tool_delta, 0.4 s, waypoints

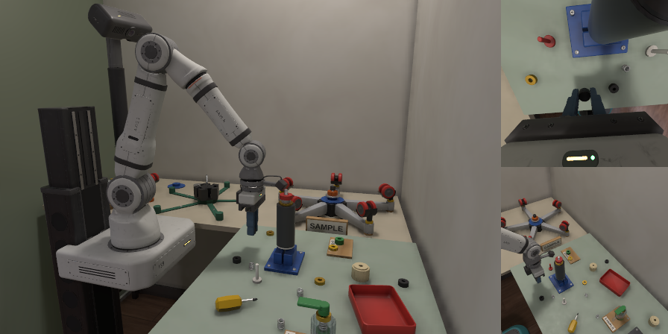R 1 395 935, -1 100 0, -31 -1 -95, 21. Camera 465, 0 22 98, 100 1 0

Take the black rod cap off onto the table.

R499499554501501500479
